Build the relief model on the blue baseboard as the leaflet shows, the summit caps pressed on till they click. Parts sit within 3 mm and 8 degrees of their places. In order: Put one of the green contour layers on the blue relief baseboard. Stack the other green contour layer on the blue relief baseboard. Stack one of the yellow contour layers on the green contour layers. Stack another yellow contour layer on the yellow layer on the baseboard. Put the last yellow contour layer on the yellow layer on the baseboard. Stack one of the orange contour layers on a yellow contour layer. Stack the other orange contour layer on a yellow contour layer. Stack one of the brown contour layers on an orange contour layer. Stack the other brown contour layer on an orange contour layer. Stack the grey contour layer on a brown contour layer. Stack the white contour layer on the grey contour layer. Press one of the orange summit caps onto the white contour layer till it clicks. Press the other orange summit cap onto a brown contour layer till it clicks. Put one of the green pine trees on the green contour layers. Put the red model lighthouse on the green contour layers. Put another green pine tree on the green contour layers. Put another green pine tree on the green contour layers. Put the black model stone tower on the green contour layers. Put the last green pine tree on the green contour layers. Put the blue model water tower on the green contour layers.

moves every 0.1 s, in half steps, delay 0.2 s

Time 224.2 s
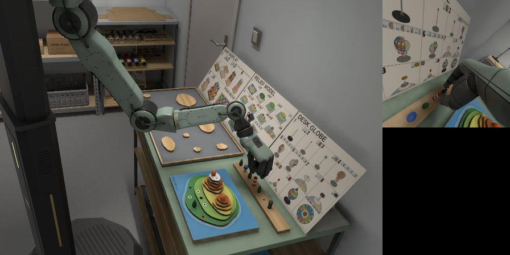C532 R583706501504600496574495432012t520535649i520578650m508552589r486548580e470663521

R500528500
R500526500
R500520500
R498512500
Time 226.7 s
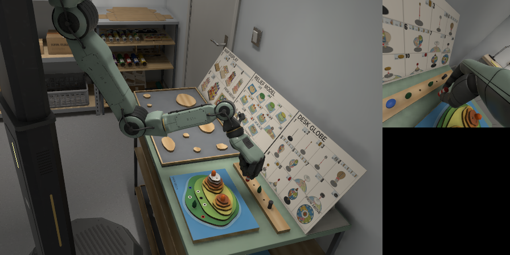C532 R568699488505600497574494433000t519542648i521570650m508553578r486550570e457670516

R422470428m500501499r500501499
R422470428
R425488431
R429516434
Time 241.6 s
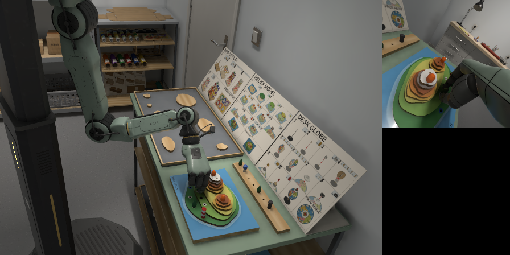C532 R526710481502600495530495405003t519540648i522569650m508554576r486551568e429679520

R500486500
R500478500
R500476500t503512497i502488496
R500486500
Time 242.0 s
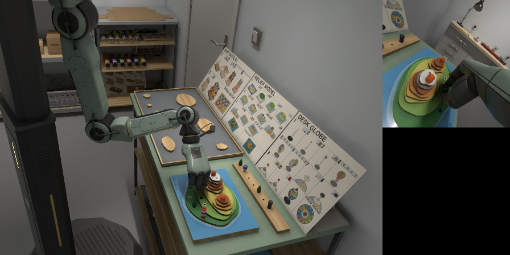C532 R526708481501600495530495405003t519540648i522569650m508554576r486551568e430679520

R500496500
hold
hold
hold
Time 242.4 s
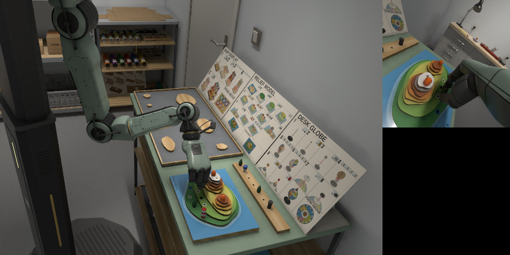C532 R526706481501600495530495405003t520540648i522569650m508554576r486551568e431678520

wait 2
R500504502
R499508504
R500510502
R500510500
R500510500
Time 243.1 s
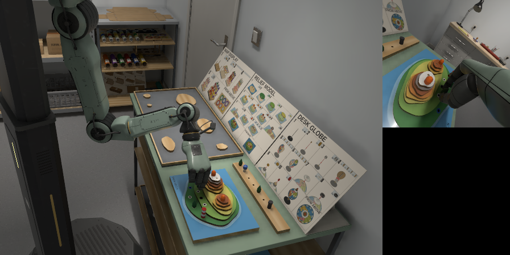C532 R526707481501600495530495405003t520540648i522569650m508554576r486551568e430678520

R500510500
R500510500
R500508500
R500506500
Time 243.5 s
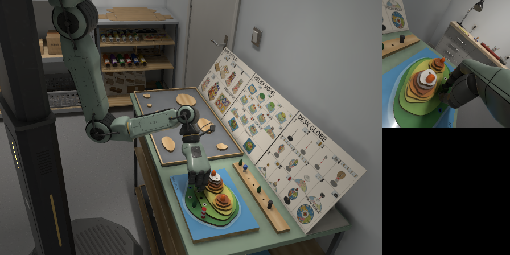C532 R526710481501600495530495405003t520540648i522569650m508554576r486551568e430679520

R500506500
hold
hold
hold
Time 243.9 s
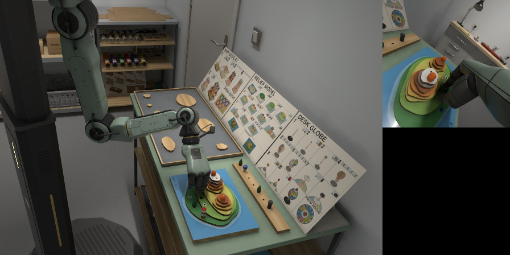C532 R526711481501600495530495405003t520540648i522569650m508554576r486551568e429679520

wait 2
R500504500t501506498i501494498
R500506500t501500500i500499500
Rt500499500i500501500
hold
Rt500499500i500501500
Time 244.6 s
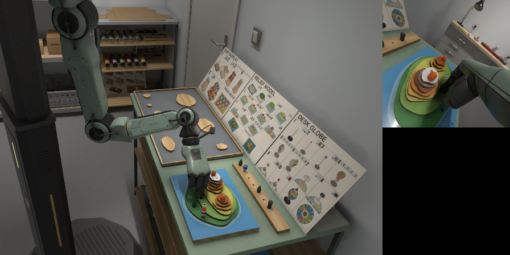C532 R526712481501600495530495405005t520538649i522571650m508554576r486551568e429679520

hold
Rt500495500i499505500m500500501r500500501
R500498500t499494500i499506500m500501504r500498506
R500482500t499494500m500498508r500499506
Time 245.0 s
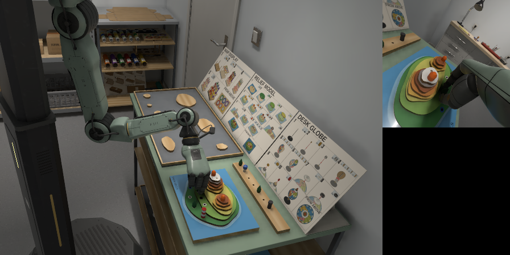C532 R526712481501600495530495405008t520537649i521573650m508554576r486551568e429679520

R500462500t499499500m500496507r500499507
R508444501t500502500m500499507r500499506
R520436504m499500506r500499505
R537432507t500502500m499501504
